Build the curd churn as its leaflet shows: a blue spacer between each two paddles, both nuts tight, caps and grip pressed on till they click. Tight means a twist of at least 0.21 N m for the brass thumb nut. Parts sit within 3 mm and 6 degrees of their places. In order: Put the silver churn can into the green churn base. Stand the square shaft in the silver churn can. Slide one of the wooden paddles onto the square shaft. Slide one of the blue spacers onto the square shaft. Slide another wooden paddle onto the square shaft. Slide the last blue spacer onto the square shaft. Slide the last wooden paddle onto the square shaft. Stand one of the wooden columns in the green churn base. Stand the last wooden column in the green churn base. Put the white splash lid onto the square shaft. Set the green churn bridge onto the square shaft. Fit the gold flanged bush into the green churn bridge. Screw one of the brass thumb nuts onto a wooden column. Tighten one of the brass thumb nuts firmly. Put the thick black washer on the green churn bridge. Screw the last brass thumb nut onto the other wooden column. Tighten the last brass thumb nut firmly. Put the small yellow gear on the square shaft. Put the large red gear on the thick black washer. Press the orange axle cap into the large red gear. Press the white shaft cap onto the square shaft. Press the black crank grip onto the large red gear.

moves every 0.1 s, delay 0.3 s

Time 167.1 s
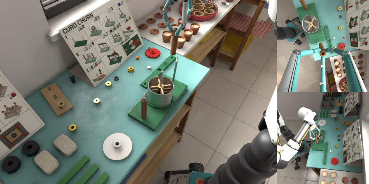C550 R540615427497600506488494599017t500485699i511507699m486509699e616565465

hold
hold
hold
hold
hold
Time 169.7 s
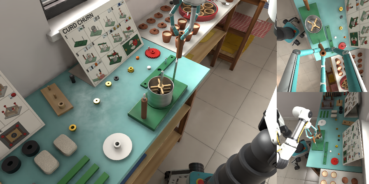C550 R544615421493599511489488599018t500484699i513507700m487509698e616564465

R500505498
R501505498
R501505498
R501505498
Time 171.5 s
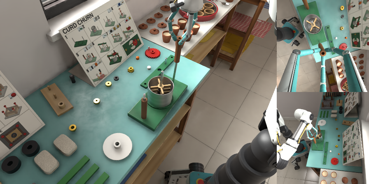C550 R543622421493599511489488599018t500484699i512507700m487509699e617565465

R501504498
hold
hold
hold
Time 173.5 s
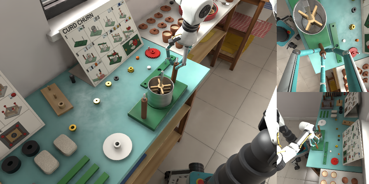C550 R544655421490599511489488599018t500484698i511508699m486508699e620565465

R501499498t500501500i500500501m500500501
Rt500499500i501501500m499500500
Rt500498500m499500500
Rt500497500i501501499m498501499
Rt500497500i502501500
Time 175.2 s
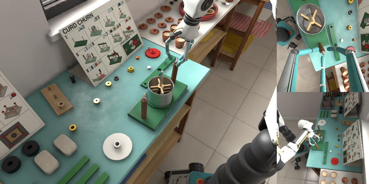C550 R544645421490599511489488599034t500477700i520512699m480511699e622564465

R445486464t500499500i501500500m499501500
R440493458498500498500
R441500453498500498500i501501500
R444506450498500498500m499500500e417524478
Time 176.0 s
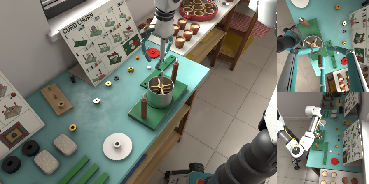C550 R517636403494600507488492599037t500475700i522513700m478512699e581578462

R461527441498500499500t500499500m499501500
R466529440
R469531439498500499500i501501500m499501500
R472533438
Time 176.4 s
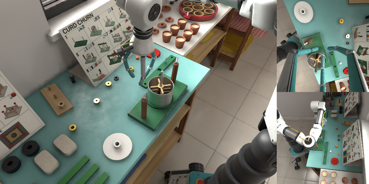C550 R500644384496600505488494599039t500474700i522513700m478512699e553586448

R475535438498500499500
R478537438498500499500
R482540439
R484543442498500500500
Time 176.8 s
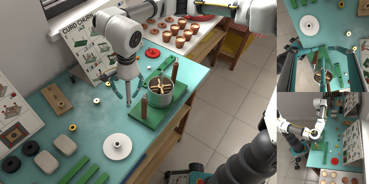C550 R490654365498600503488496599041t500473700i523514700m477513699e538594433

R489543452498499500500
R493540465
R496532479
R499519489
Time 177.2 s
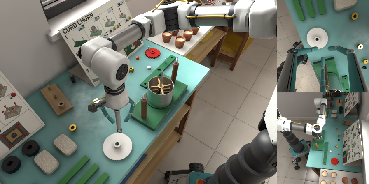C550 R484667346500600502488498599041t500473700i523514700m477513699e530601418

R500508495
hold
hold
hold
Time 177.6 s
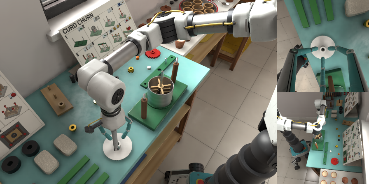C550 R482677339500600501488499599041t500473700i523514700m477513699e529605414

R500506500500501500500
R500512501499501500500
R500516501
R501515501
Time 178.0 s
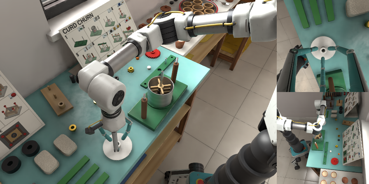C550 R482677339500600500487500599041t500473700i523514700m477513699e529605414

R501510500
R501505499
hold
Rt500503500i497498500m502499500
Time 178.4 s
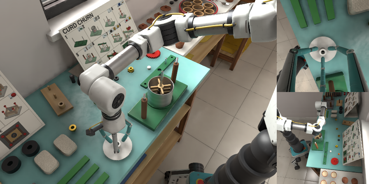C550 R482682339500600500488500599041t500473700i523514700m477513699e530607414

Rt500506500i495497500m504498500
Rm504498500
Rt500506500i495497500m504498500
Rt500506500i495497500m504497500
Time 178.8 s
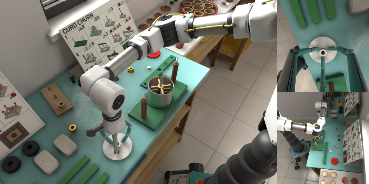C550 R482683339500600499488501599035t500477700i521512700m479512699e530607414

Rt500506500i495497500m504497500
Rt500501500i500499500m504497500
Rt500505498i495496498m505497498
Rt500510496i488493495m511494496
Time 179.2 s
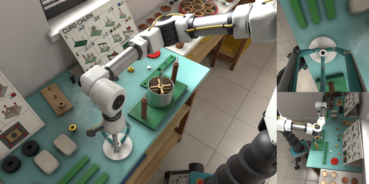C550 R482683339500600499488501599024t500483700i516510700m483510700e530607414

Rt500515494i481489492m516491493
Rm517490493
hold
Rt500513496m516489494
hold
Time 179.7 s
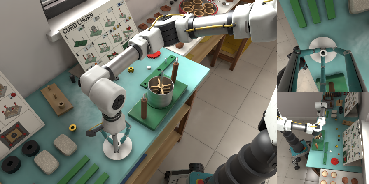C550 R482683339500600499488501599022t500484699i515510699m484510699e530607414

hold
R501485499
R501470500
R503451502
R506440505
R509433509
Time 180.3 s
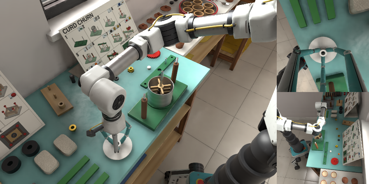C550 R482681339500600499488500599021t500484699i515509699m485510699e530606415

R513430514
R518432520i483488493e503464524
R522435526e507458529
R527441533e514455536
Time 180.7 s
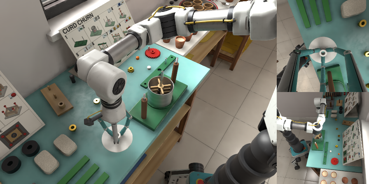C550 R483663341499600499488501599021t500484699i515510699m485510699e529597419

R532447538e523456542
R537456544
R541465548
R543475552
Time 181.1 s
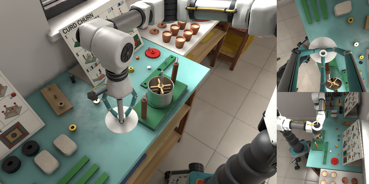C550 R490643350499600499488501599021t500484699i515509699m485510699e532584430

R545483554
R546490555
R547496556
R546499555i484487493m515488493
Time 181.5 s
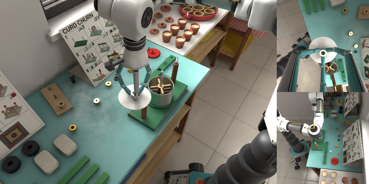C550 R502632366499600499488501599021t500484699i515509699m485510699e546578444

R544502553
R538502545
R530502535
R519501522
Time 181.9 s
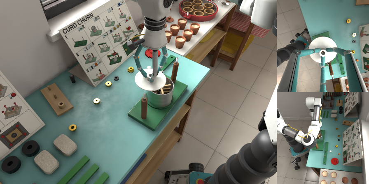C550 R515631382499600499488501599021t500484699i515509699m485509699e562577455

R510500510
hold
hold
hold
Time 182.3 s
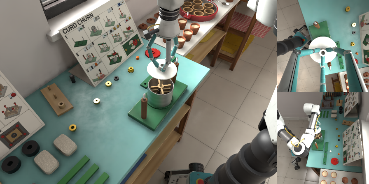C550 R526632395499600499488501599021t500484699i515509699m485509699e581575462

hold
R501501499
R500503499500500501500
R501504499
R501505499
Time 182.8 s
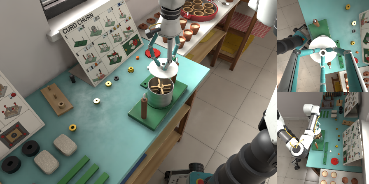C550 R526632396500600499488500599021t500484699i515509699m485509699e582574463

R501505499
R501505499
R501505499
R501505498
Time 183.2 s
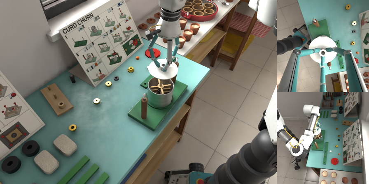C550 R526634396499600499488501599021t500484699i515509699m485509699e583575463

R501505498
R501505498
hold
hold
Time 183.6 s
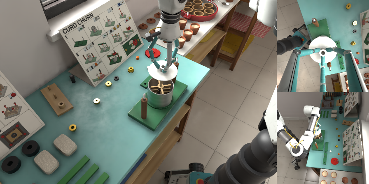C550 R526636396499600499488500599021t500484699i515509699m485509699e583575463

hold
hold
R500512499
R501525499
R501538499
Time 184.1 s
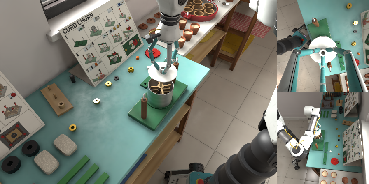C550 R526637396499600499488501599021t500484699i515509699m485509699e583576463

R501543499
R501540499
R501534499e507504502
R501522499
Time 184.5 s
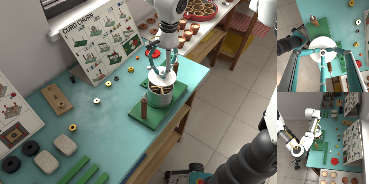C550 R526647396499600499488500599021t500484699i515509699m485509699e584578463

hold
hold
hold
hold
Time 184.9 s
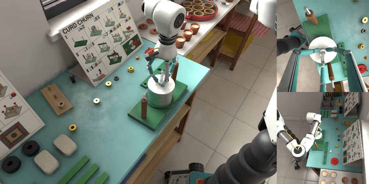C550 R526656396499600499488500599021t500484699i515509699m485509699e585580463

Rt500510497i488490495m511491496
Rt500503499i496497499m504497499
Rt500499500i500501500m499500500
Rt500499500i501501500m499501500
Rt500499500i501501500m499501500
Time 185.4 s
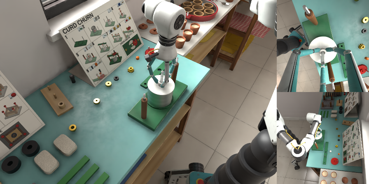C550 R526656396499600499488500599024t500482699i516509699m484509699e585580463

Rt500498500i502501500m498501500
Rt500494500i505502500m496503500
Ri504502500m496502500
Ri503502500
hold
R501497499
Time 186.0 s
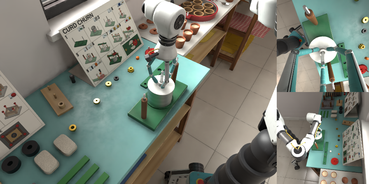C550 R526656396499600499488500599035t500476699i521512700m480512699e585580463

R501486499
R501473499
R500458498
R500449498
R501450500
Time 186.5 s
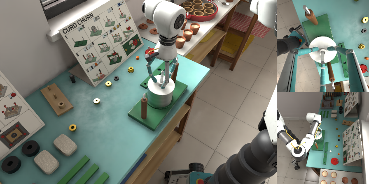C550 R526656396499600499488500599037t500475699i522513700m479512699e585580463

R501457504500498500500t500497500i502501500m497502500
R502469515500493500500
R502480527500486500500i502501500
R502495540500481500500t500497500i503502500m497502500
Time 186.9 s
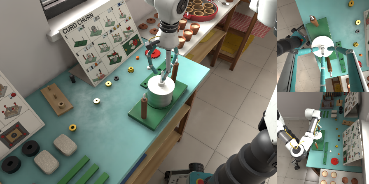C550 R526642396499600499488501599037t500475699i522513700m479512699e584576463

R503509548501477500500
R503523553501476499500t500496500i504502500m497502500
R503533554501476500500m498501500
R503539554501477500500t500496500i503502500m497502500
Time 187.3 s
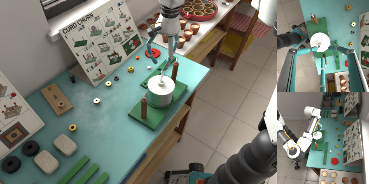C550 R526635405499600499474501597046t500471699i525515700m474515699e594573465

R503542553501477500500
R503544551501477500500t500496500i503502500m496502500
R503546549501477500500
R503547548501478500500i502501500
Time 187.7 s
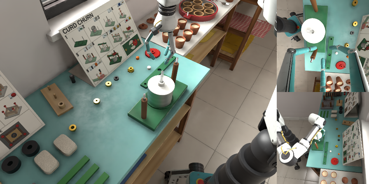C550 R527643420500600499453501588053t500467699i529516700m472516699e604571466

R504546544501479500500
R503540535501483500500
R503533525501488501500
R502521514501493501500
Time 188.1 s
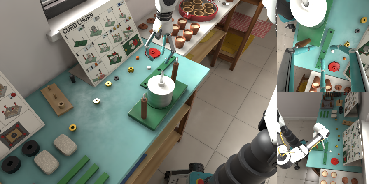C550 R528658436500600499432501574061t500463699i531518700m468518699e610571466

hold
hold
hold
R500499499500500500500
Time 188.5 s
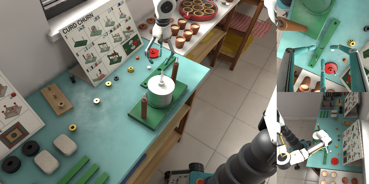C550 R529670447500600500421500562061t500463699i532518700m468518699e611571466

hold
hold
R499508498
R498517498500499500500
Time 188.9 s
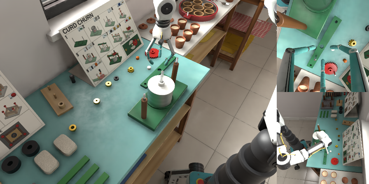C550 R528671447500600500421500561061t500463699i532518700m468518699e611571466

R498528498
R499533499
R501532499
R501525499
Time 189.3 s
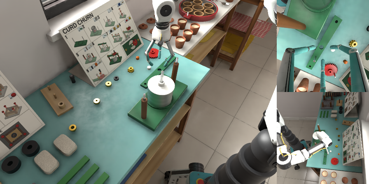C550 R528675447500600500421500561061t500463699i532518700m468518699e609573466

R501516499
hold
hold
Rt500502500i497498500m502499500
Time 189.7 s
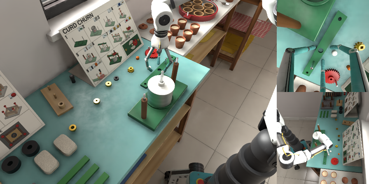C550 R528685447500600500421500561061t500463699i532518700m468518699e607576466

Rt500505500i495497500m504498500
Rm504498500
Rt500505500i495497500m504498500
Rt500499500i495497500m504498500
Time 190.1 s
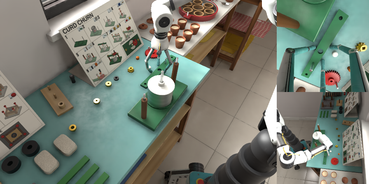C550 R528686447500600500421500561056t500465699i529517700m470517699e607576466

Rt500499500i495497500m504498500
Ri495497500m504498500
Ri495497500m504497500
Ri495496499m504497500
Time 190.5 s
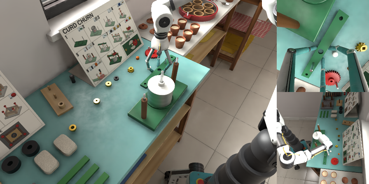C550 R528686447500600500421500561048t500466700i524514700m474515699e607576466

Ri495496499m504497500
Ri495496499m499500500
Rt500504499m503498499
Rt500510498i491493497m510494497
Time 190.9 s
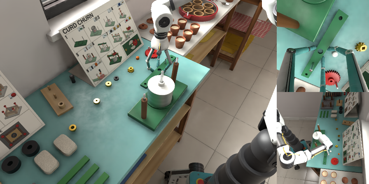C550 R528686447500600500421500561041t500465700i519512700m479512699e607576466

R501496498t500515496i486489494m516490494
R501485498t500515496i486488494m513490495
R500471497t500517496i490488495m507490497
R499453495t500516497i493488497m503490499
R499439490i495487497m503489498
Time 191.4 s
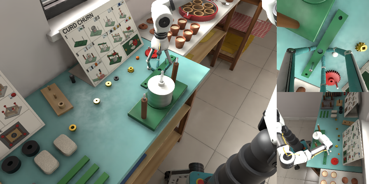C550 R528686447500600500420500561031t500467699i512511698m488511697e607576466

R498432484i496486497
R497431477
R496434469i498486497m503489498
R494438462
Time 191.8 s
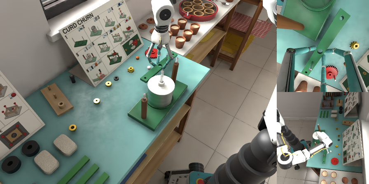C550 R527672445500600500421500561030t500466699i510510698m488510698e610572466

R493444454500499500500i498486497m501489498
R492450448e473502501
R491455444i499486497m500489498
R491459441500499499500
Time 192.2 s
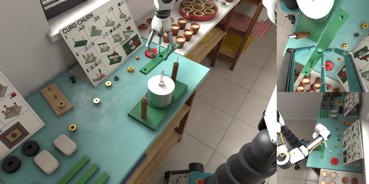C550 R526652436500600500421500561029t500465699i511509698m488509698e608571466

R491466440t500518496m499489498
R491475440500499499500
R492486447
R494495457
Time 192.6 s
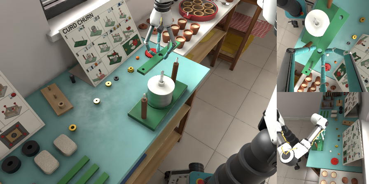C550 R522638419500600500420500560030t500465700i511508698m488508698e595572465

R497499472
R499499485499499500500
hold
hold
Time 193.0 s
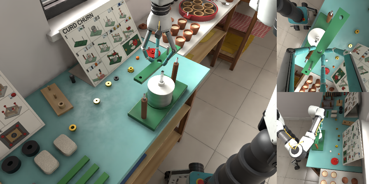C550 R520634403500600500419500559030t500465699i511508698m488508698e582575463

hold
R501498498
R503499497
R504499495501500499500
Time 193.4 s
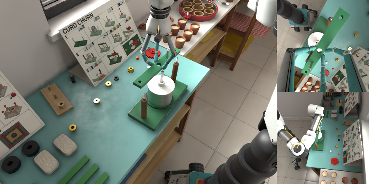C550 R519634401500600499419501559030t500465699i511508698m488508698e581575462

R506500494502499499500
R506500494
R506500493502499499500
R506500494501499499500
R506500494501499498500
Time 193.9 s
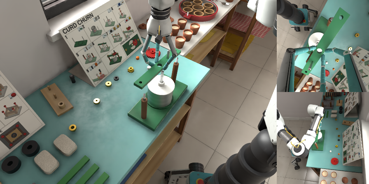C550 R520635400501600500419500558030t500465699i511508698m488508698e580576462

R506501494501499498500
R505502495501499499500
R504504496
R503505497
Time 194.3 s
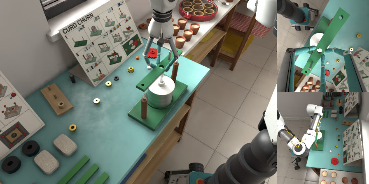C550 R522635398502600502418501557030t500465699i511508698m488508698e579576462

R502505498
R501505498t500519495i499487498
R501505499
R501505499e506498502
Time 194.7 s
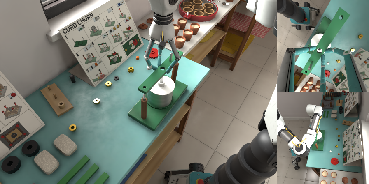C550 R523637397503600503418501557030t500465699i511508698m488508698e578577461

R501505499e506498502
R501505498e504497501
R501506498e503500500
R501506498
